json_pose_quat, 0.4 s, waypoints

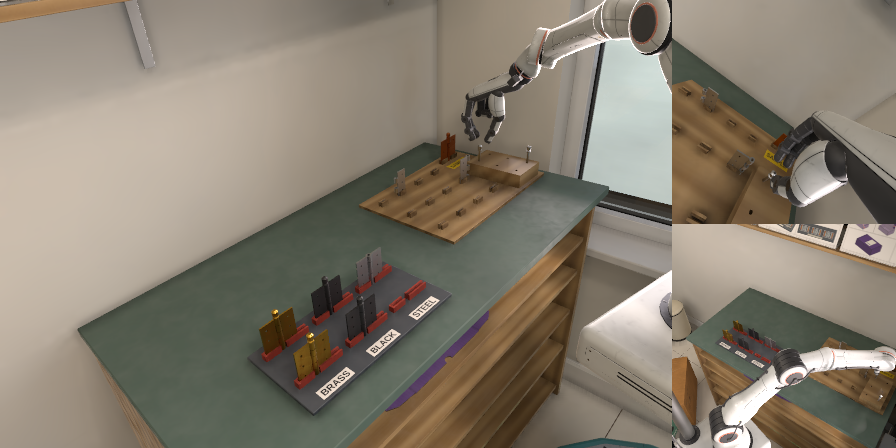R 802 -213 133, 7 2 -100, 97 23 7, 23, tips 21 44 177, 34 88 178, 9 89 178, -14 57 94, -30 56 84. Base. Camera -154 782 671, 76 -39 -51, -51 -85 -11
{"arm": {"position": [0.802, -0.213, 0.133], "rotation": [0.023, 0.619, 0.784, 0.028], "gripper": 0.023, "thumb": [0.021, 0.044, 0.177], "index": [0.034, 0.088, 0.178], "middle": [0.009, 0.089, 0.178], "ring": [-0.014, 0.057, 0.094], "little": [-0.030, 0.056, 0.084]}, "base": [0.000, 0.000, 0.000]}

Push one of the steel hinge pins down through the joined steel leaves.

{"arm": {"position": [0.799, -0.214, 0.113], "rotation": [0.027, 0.619, 0.784, 0.030], "gripper": 0.008, "thumb": [0.021, 0.053, 0.176], "index": [0.034, 0.079, 0.178], "middle": [0.009, 0.080, 0.178], "little": [-0.030, 0.055, 0.085]}}
